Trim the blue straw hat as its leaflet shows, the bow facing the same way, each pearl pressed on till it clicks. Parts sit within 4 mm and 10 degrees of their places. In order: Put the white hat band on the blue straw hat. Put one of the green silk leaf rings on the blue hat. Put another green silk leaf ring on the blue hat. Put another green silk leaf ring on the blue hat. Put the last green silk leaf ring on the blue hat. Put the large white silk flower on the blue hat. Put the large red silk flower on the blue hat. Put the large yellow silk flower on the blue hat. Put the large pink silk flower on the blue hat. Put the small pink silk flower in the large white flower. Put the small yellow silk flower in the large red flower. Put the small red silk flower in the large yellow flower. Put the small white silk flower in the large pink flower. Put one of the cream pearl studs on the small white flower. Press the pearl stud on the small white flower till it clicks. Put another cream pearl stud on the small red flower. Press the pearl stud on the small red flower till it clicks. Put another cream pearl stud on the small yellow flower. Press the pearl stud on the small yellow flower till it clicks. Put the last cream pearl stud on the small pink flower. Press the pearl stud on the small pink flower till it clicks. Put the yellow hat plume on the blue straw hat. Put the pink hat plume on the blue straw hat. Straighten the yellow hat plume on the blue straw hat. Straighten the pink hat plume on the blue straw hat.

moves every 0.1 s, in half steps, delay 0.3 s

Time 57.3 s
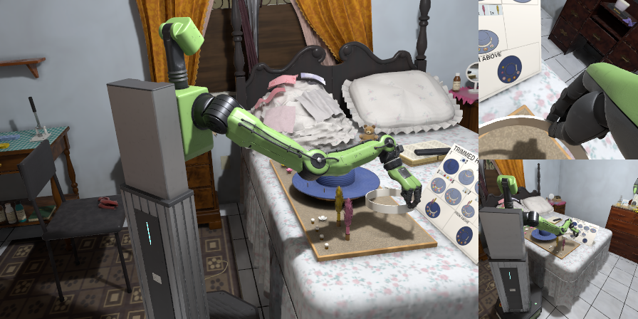C522 R636682582508600504549499413000t515543624i523554625m506553625r490543556e552638576

R517458516e504450501
R517462516e502450500
R517470514e501452502
R517482516e501462502
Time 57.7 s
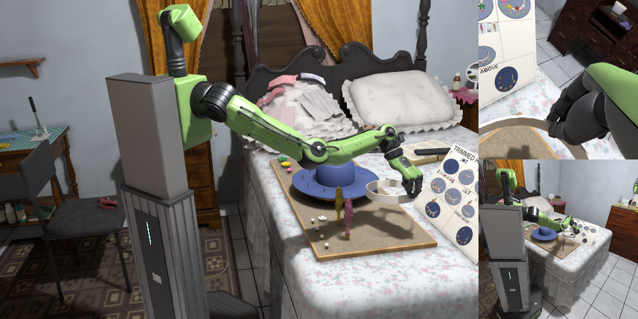C522 R636672582508600504549500413000t515543624i523554625m506553625r490543556e552628576

hold
hold
hold
hold
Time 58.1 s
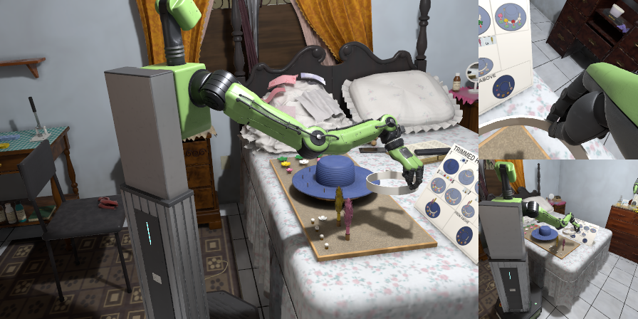C522 R636665581508600504549500413000t515543624i523554625m506553625r490543556e552619577

hold
R511530507500506500500t501520491
R503558497500512498500
R497586479497512495500
